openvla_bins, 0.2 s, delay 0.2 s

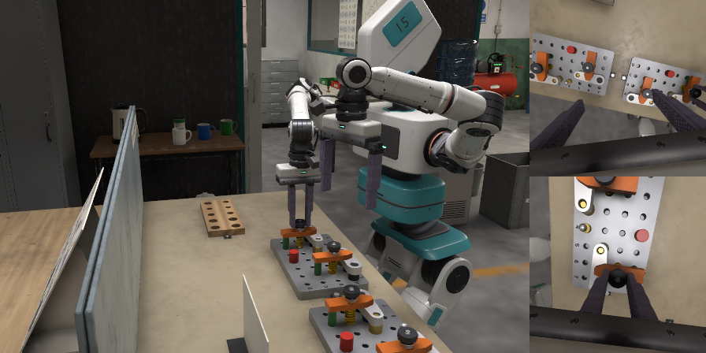R 99 126 1336, 1 95 30, -98 7 -19, 33. L 179 38 1041, 0 95 30, -57 -25 79, 128. Base. Camera 1476, 0 -95 -30

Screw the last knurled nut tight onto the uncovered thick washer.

128 128 128 128 120 126 85 128 128 128 128 128 128 255 128 128 128
